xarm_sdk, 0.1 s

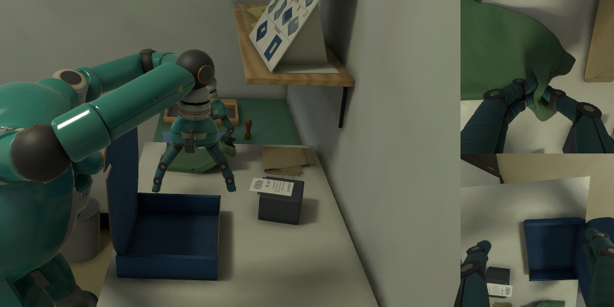R 449 -338 262, 0 0 -100, -100 3 0, 126, tips 0 -75 146, 12 74 147, -12 74 147. L 514 247 86, 25 -1 -97, 96 -9 25, 1, tips 0 13 144, 12 -5 146, -12 -5 146. Base. Camera 474 -1246 765, 4 90 -43, 100 -3 4
right.set_servo_cartesian([449.5, -338.5, 262.4, -180.0, 0.0, -91.9])
right.set_gripper_position(850)
right.move_thumb(0.0, -74.9, 145.6)
right.move_index(11.5, 73.6, 146.7)
right.move_middle(-11.5, 73.6, 146.7)
left.set_servo_cartesian([514.2, 247.3, 85.7, 165.8, -1.0, 84.6])
left.set_gripper_position(7)
left.move_thumb(0.0, 13.1, 144.4)
left.move_index(11.5, -4.9, 145.8)
left.move_middle(-11.5, -5.2, 145.8)
base.move(0.0, 0.0, 0.0)

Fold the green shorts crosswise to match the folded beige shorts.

right.set_servo_cartesian([449.6, -338.5, 262.0, -180.0, -0.1, -92.1])
left.set_servo_cartesian([499.1, 248.7, 94.8, 163.1, -1.1, 84.7])
left.set_gripper_position(0)
left.move_thumb(0.0, -10.2, 131.8)
left.move_index(11.5, 14.2, 135.3)
left.move_middle(-11.5, 13.3, 135.9)
base.move(0.0, 0.1, 0.0)
